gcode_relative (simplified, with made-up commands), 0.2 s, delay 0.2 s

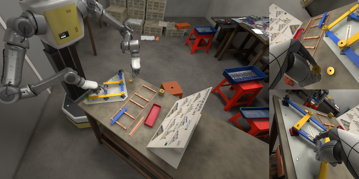R 441 -127 40, 3 3 -100, 71 70 5, 0, tips 27 86 102, 31 118 131, 5 44 70, -11 41 64. L 568 171 70, -1 0 -100, -70 71 0, 10, tips 15 -31 134, 17 -67 135, 7 -49 68, -11 -46 60. Base. Camera 1032 -496 822, -37 55 -75, 81 58 3

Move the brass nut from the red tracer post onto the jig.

T2 G91 G1 X-0.3 Y0.1 Z-14.1 A0.0 B0.0 C0.0 S0.0
